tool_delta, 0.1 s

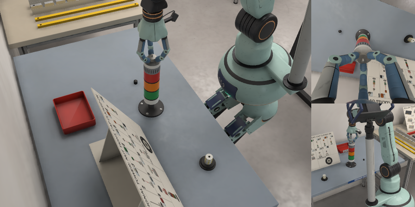R 5 677 823, 1 100 0, 18 0 -98, 21, tips 0 -19 146, 16 10 146, -15 10 146. Base. Camera 1712, 2 74 67, 100 -2 0

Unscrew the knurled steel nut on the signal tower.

R501500499500500444485t500515492i484487489m519489490 B500500500
